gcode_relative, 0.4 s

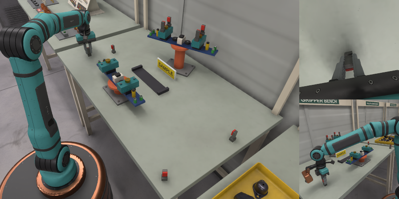R 428 529 32, 0 -1 -100, -100 -3 0, 17. Base. Camera 221 -806 787, 32 67 -67, 90 -44 0

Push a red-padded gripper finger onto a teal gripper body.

G91 G1 X0.1 Y-12.7 Z56.1 A0.3 B-0.1 C-3.0 S0.0
